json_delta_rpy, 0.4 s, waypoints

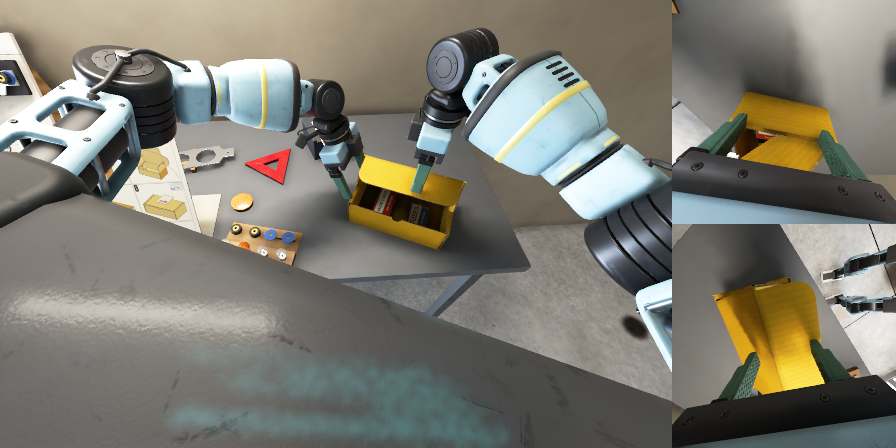R 536 4 185, -6 0 -100, -100 1 6, 70. L 571 148 82, 0 -39 -92, 100 -2 0, 99. Base. Head 21 56. Camera 111 25 585, 52 20 -83, 35 -94 0

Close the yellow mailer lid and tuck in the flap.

{"right": {"position": {"x": 4.1, "y": -0.4, "z": -38.5}, "rotation": {"roll": -0.2, "pitch": -7.9, "yaw": 0.0}}, "left": {"position": {"x": -0.7, "y": 1.3, "z": -8.0}, "rotation": {"roll": 0.8, "pitch": -0.4, "yaw": 0.2}}, "base": {"forward": -0.1, "left": 0.1, "turn_left": 0.0}}
